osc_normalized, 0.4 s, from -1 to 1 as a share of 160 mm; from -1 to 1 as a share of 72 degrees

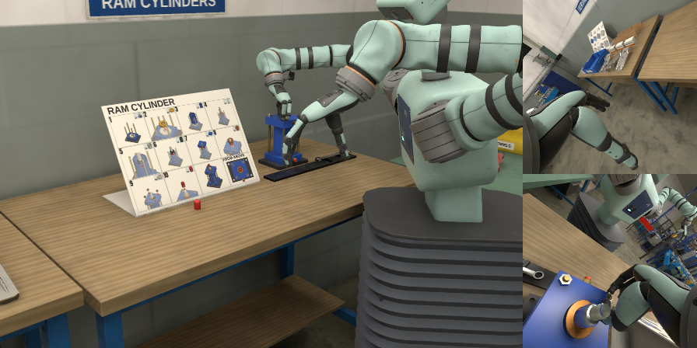R 421 -423 157, 0 0 -100, -41 91 0, 4, tips 15 27 90, 15 49 92, 5 37 54. L 328 436 308, 0 0 -100, -94 -35 0, 81, tips 13 10 103, 18 -89 104, 3 -90 105. Base. Camera 346 1295 576, 8 -94 -33, -100 -9 1

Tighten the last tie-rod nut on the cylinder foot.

[-0.004, 0.001, 0.001, 0.000, 0.002, 0.124, 0.88, -0.010, -0.022, 0.007, -0.003, 0.023, 0.008, 0.000, -0.001, 0.000, -0.002, 0.000, 0.001, 0.000, 0.000, 0.000, -1.00, 0.000, 0.000, 0.000, 0.000, 0.000, 0.000, 0.000, 0.000, 0.000, 0.000, 0.000, 0.000]
